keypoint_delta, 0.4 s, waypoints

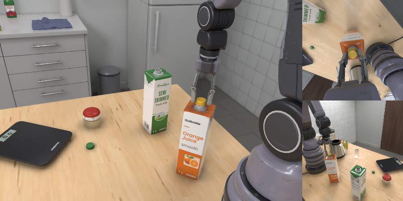R 144 309 552, 0 100 -1, 96 -1 -27, 26. Camera 1461, 3 51 86, 100 -5 0

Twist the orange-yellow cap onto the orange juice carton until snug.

R500506499525500492474501507
